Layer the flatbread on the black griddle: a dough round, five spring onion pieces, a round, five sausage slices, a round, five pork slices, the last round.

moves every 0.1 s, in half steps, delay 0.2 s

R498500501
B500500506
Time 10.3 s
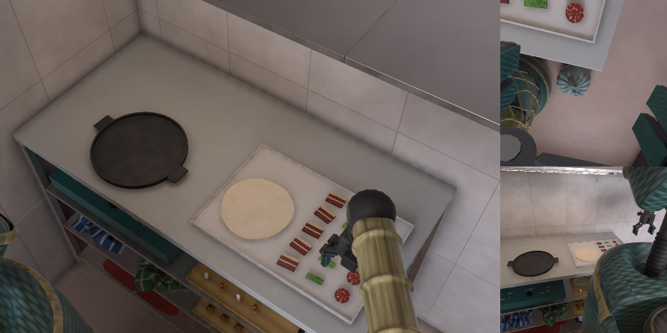C552 R551778391501600500577500436112e540706271

B500500520
B500500533
B500500536
R497498502 B500500526
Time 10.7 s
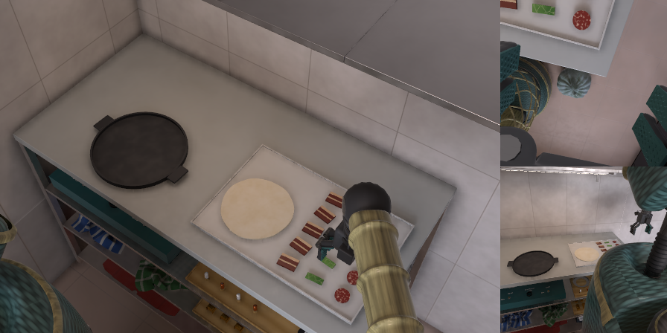C552 R549778397500600501579500439112e541706275

hold
R499498496
hold
hold
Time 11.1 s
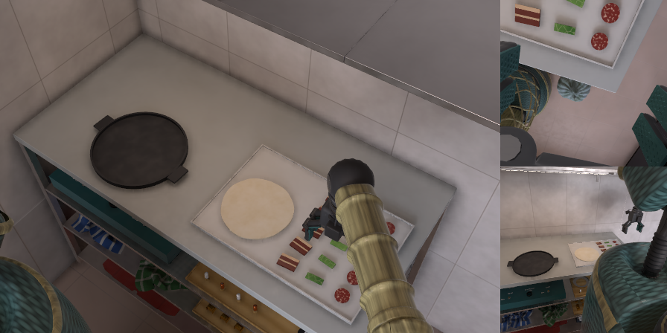C552 R544778408501600500583500444112e545705288

hold
hold
hold
hold
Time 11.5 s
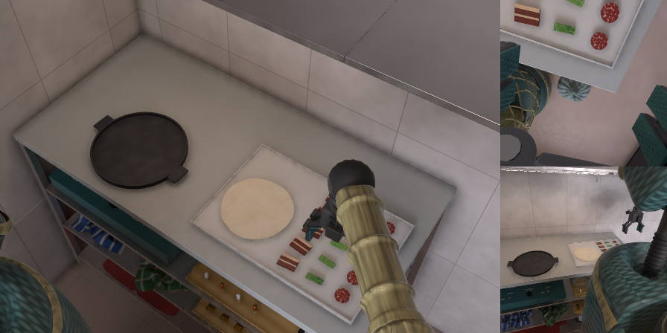C552 R544778408500600501583500444112e545705288

hold
R487504515500500500460
R473512534500500500460
R454520555500500500460
R442524569500500500460e495468582
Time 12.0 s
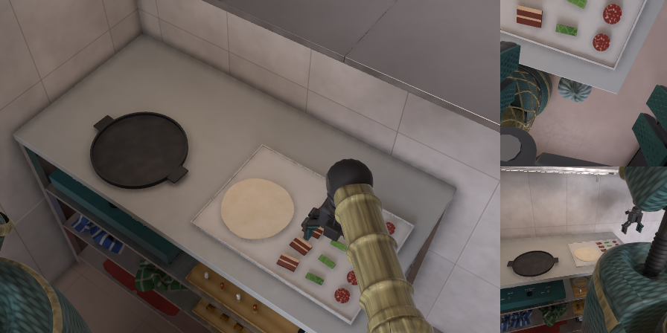C552 R543779410500600501583500444108e545705289

R437526576500500500460e495472592
R435528580500498500462e492474597
R435530580e488476603
R434530581e486480599
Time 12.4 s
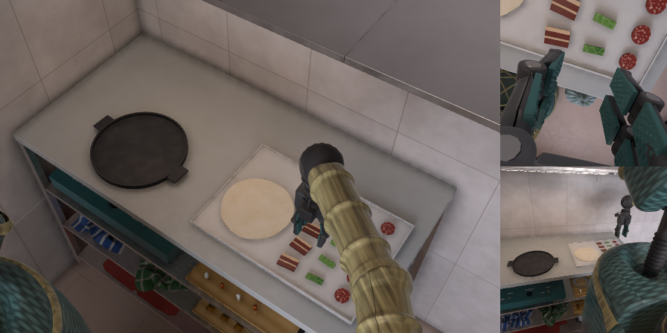C552 R530785425501600500583499444037e544698306

R434528581e481484600
R434528581e480490601
R437530582e478494600
R437530582e476498599
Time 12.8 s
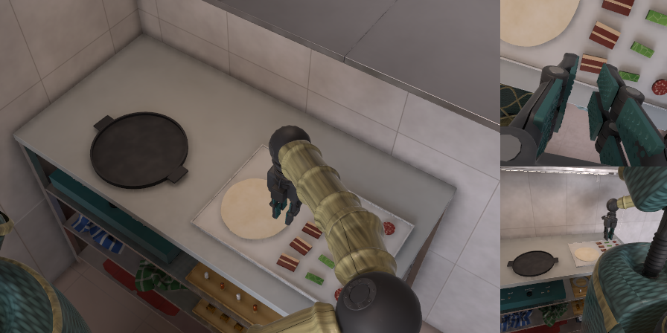C552 R516791443501600499583499444022e540693329

R437530582e470502599
R434528581e469506597
R434530581e466510597
R435532580501498502500e463512594
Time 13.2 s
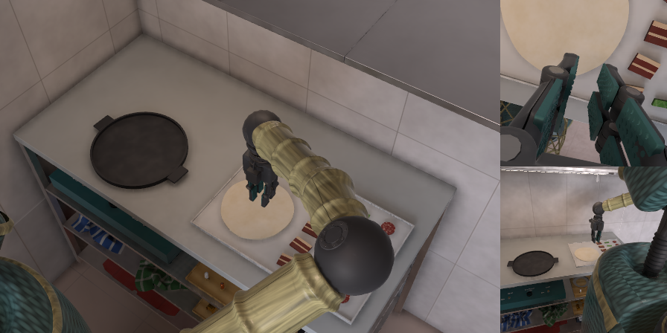C552 R502798461501600499583499445022e534692352

R440538576e464520591
R447546569e468526583
R461552548e477528565
R476554528e489526544
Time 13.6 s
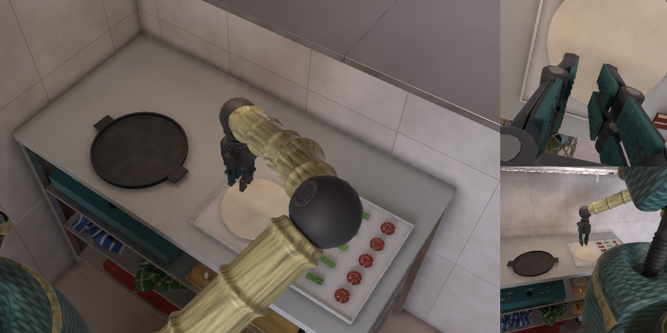C552 R489806478500600499584500445022e526695373

R491542512e497522525
R498530504502498499500e501516512
R500514500e502508503
hold
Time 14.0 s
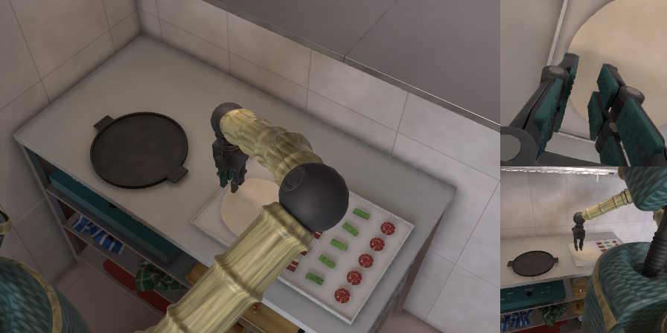C552 R484817483500600499584500445022e523700385

R500498500
hold
R500504503
R499522506
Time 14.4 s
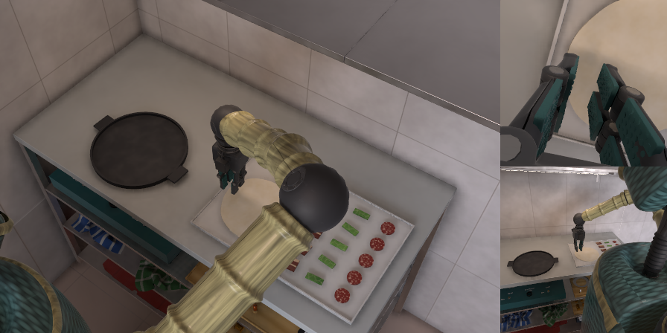C552 R484818483500600500584500446022e523701385

R502542509
R502550506
R501546502
R499536498e506520508
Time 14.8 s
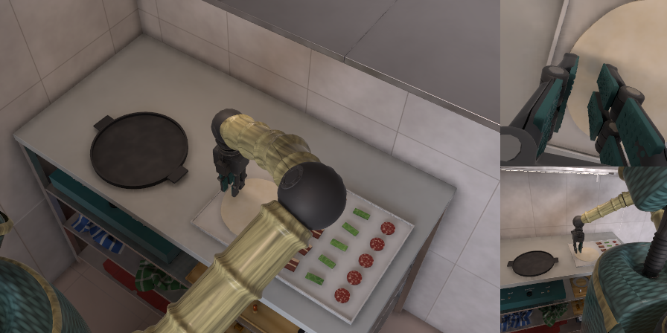C552 R484824485500600500584500446022e522704388

R498524501
R498516501
R500516500
hold
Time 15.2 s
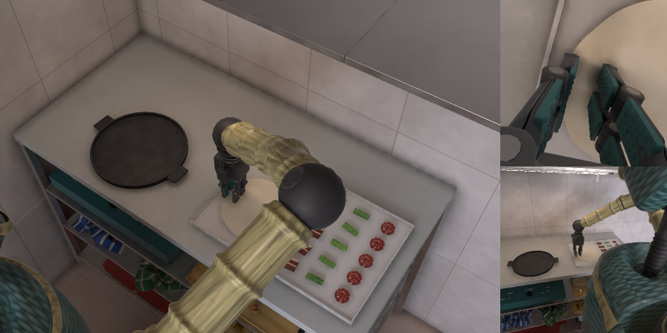C552 R485830484500600500584500446022e523708390

hold
R500510500
R500506500500500500490
R500506500500500500490
R500506500500500500490
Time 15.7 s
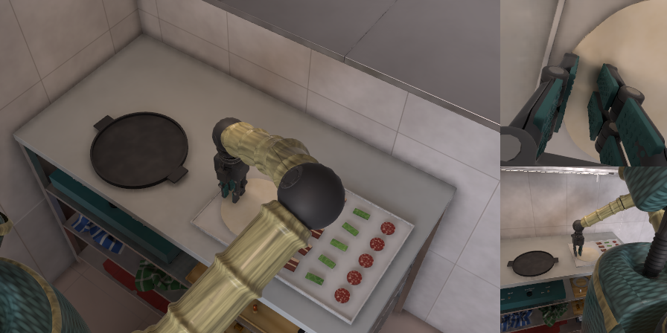C552 R484830484500600500584500446022e523708390

R500506500500500500494
hold
R500504500498500501497
hold
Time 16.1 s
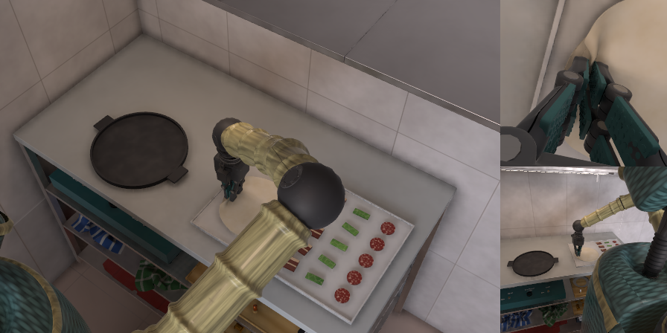C552 R485830485500600500584500446005e523707390

R500504500500500500500
hold
hold
R494484502500500500509
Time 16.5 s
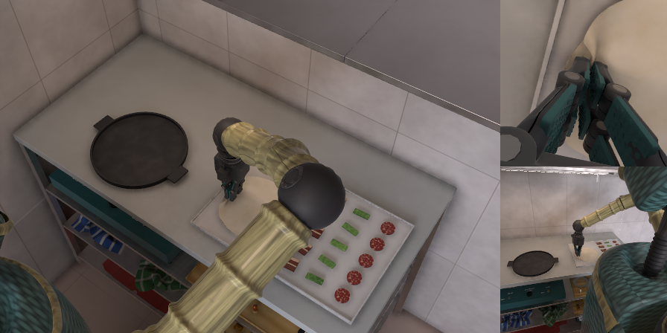C552 R485830485500600500584500446003e523708390

R489462506
R483436511e491474492
R474418515e487468490
R466416521e476466498
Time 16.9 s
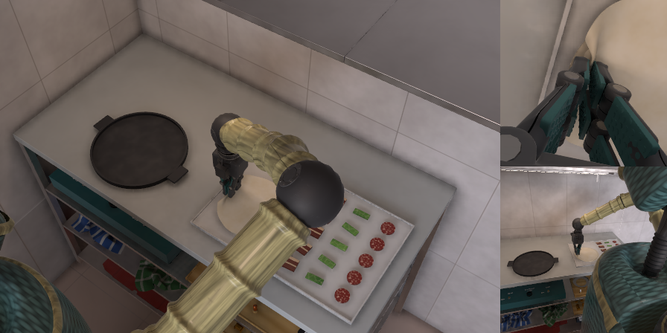C552 R483825485500600500584500446004e522705390

R455420527e469468509
R447428533e463472518
R440434536e458476524
R436440539e456480529
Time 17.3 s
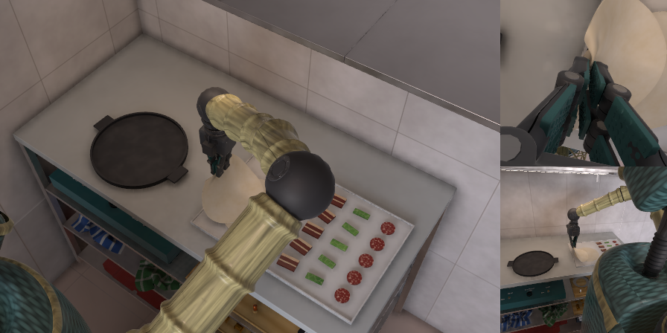C552 R475807491500600500584500446004e517698389

R435442540e453482531
R433440541e452482529
R433442541e450486531
R429452542e447490536
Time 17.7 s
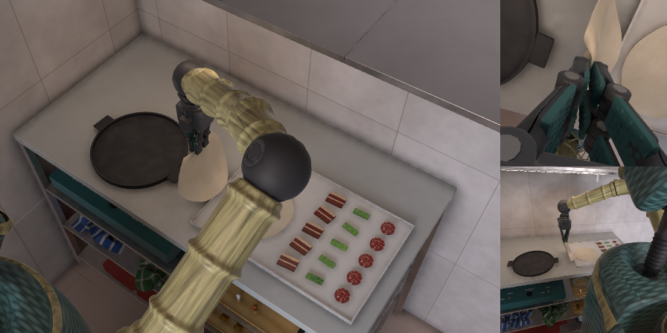C552 R461794499500600500584500446004e508693395

R426468544e444498543
R425496547e443510551
R425524547e444522555
R427542546e445532557
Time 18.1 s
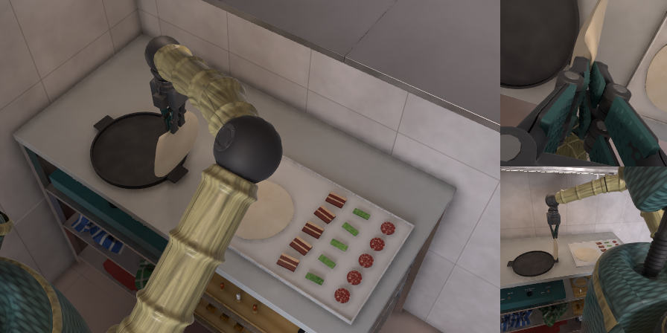C552 R445785509500600500584500446004e496691403

R433550544e449536555
R436558542e450540553
R438562540e451544551
R439566539e449548549
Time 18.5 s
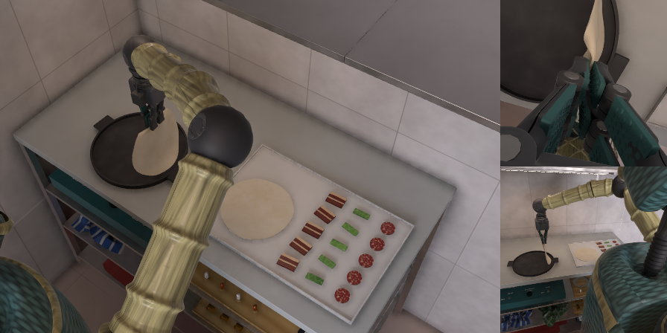C552 R430794519500600500584500446004e484698415

R441566538e450550546
R442566537e449552545
R442568537e447554543
R442568537e446558541
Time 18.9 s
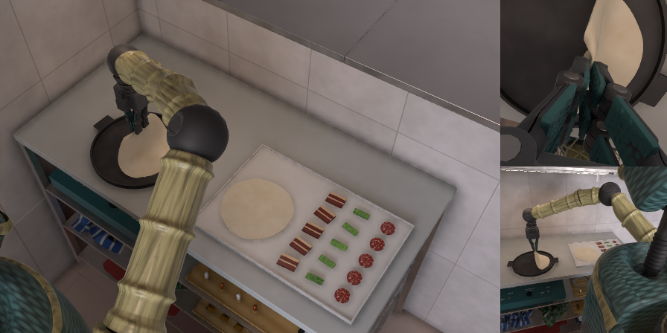C552 R416808527500600499584500446004e472708427

R445566537e444558538
R450558533e448552530
R458546527e457548526
R470534520
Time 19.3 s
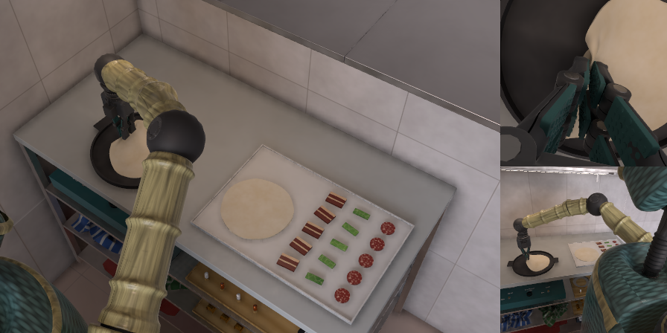C552 R404823535500600499584500446004e460721436

R483524513
R497518502
R506514495
R508512494
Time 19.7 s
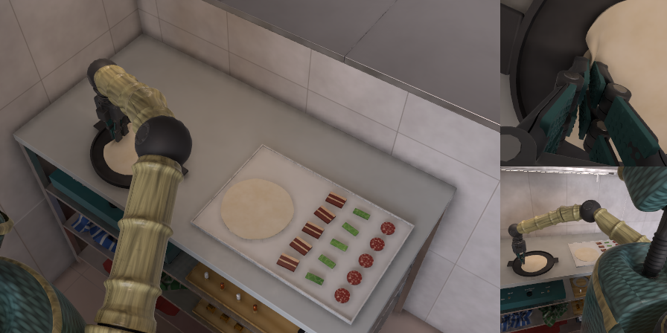C552 R398829539500600500584500446004e453729440

R506512495
hold
R502508499
hold
